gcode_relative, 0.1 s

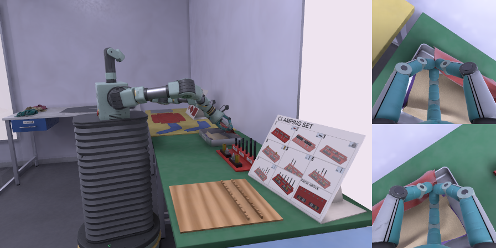R 706 -248 100, 67 -24 -70, -73 -38 -57, 0, tips 0 -12 145, 6 3 142, -5 3 142. L 746 -24 100, 71 0 -70, 56 -60 57, 1, tips 0 10 145, 7 -2 144, -7 -4 144. Base. Camera -124 -1737 486, 33 92 -20, 94 -34 -3

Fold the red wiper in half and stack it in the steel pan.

T1 G91 G1 X-2.1 Y0.7 Z-1.0 A0.2 B0.6 C0.0 S0.0
T2 G91 G1 X-1.9 Y0.6 Z-0.9 A0.2 B0.6 C0.0 S0.0
